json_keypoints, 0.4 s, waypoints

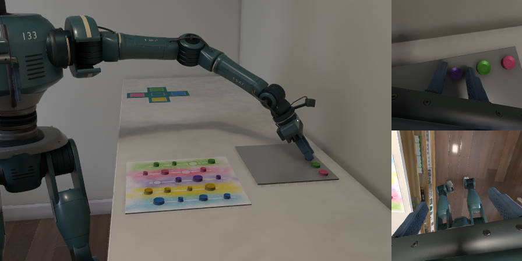R 347 -61 281, 0 0 -100, 0 -100 0, 110. L 419 784 24, 38 43 -82, 75 -66 0, 34. Base. Camera 1334 -53 510, -85 42 -33, 45 90 0
{"right": {"points": [347.3, -60.6, 401.0, 347.4, 4.5, 281.1, 347.3, -125.5, 280.9]}, "left": {"points": [373.2, 732.4, 121.6, 439.2, 766.4, 23.6, 398.6, 802.0, 23.5]}, "base": [0.0, 0.0, 0.000]}

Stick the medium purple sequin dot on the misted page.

{"left": {"points": [373.2, 732.4, 121.6, 437.3, 768.1, 23.6, 400.4, 800.4, 23.4]}}
